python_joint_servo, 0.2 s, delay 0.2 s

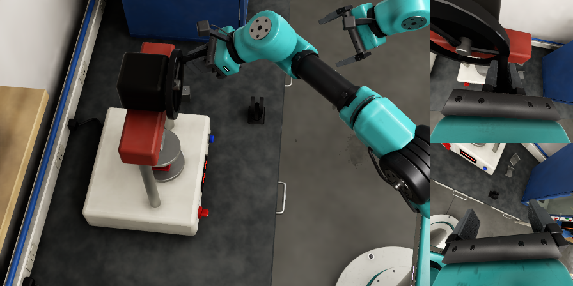R joints -8 -6 114 149 -31 -31, 488 -220 346, 72 8 -69, 56 -66 51, 94. L joints -36 43 73 -73 50 -102, 776 -64 373, 82 13 -55, 15 -99 -1, 18. Camera 512 674 1381, 15 -47 -87, -97 -26 -2
right.servo_j([-0.135, -0.110, 1.985, 2.605, -0.534, -0.534])
right.gripper.move(0.094)
left.servo_j([-0.625, 0.742, 1.280, -1.282, 0.868, -1.785])
left.gripper.move(0.018)

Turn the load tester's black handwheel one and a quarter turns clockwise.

left.servo_j([-0.626, 0.743, 1.286, -1.276, 0.868, -1.784])
left.gripper.move(0.058)
